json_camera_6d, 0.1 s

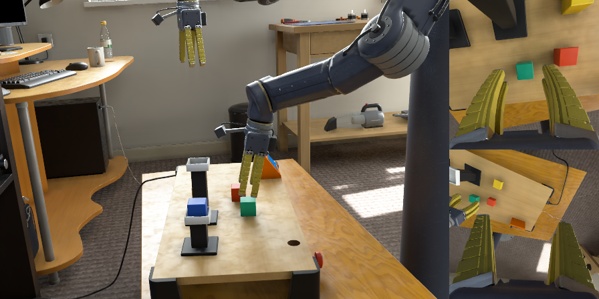R -95 -251 1387, 5 96 29, -27 -26 93, 110. L 59 97 1210, -16 94 29, 3 -29 96, 69. Camera 594, -5 -96 -29
{"right": {"position": [-0.095, -0.251, 1.387], "rotation": [-0.961, 0.126, -0.245, -0.270, -0.262, 0.926], "gripper": 0.110}, "left": {"position": [0.059, 0.097, 1.210], "rotation": [-0.986, -0.163, -0.020, 0.028, -0.287, 0.957], "gripper": 0.069}}

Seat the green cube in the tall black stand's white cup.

{"right": {"position": [-0.095, -0.251, 1.387], "rotation": [-0.961, 0.126, -0.245, -0.270, -0.261, 0.927], "gripper": 0.110}, "left": {"position": [0.059, 0.104, 1.213], "rotation": [-0.986, -0.166, -0.020, 0.029, -0.289, 0.957], "gripper": 0.068}}
